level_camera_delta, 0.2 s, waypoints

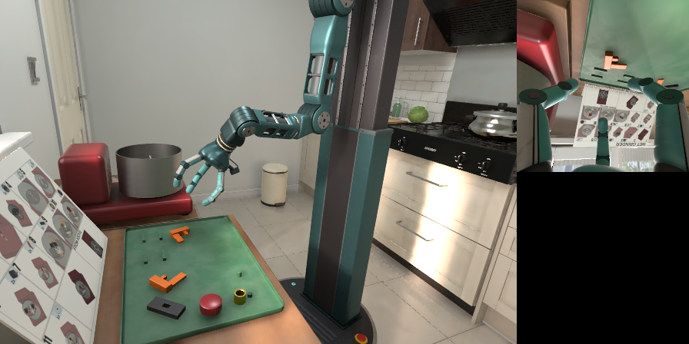R -173 319 786, -52 76 -38, 27 -27 -92, 85, tips 0 -50 153, 45 26 153, -44 25 153. Base. Camera 445, 1 31 95, 100 -4 0

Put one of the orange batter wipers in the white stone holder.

R506542497493505498499t500500500i501500500m499500500 B500500500
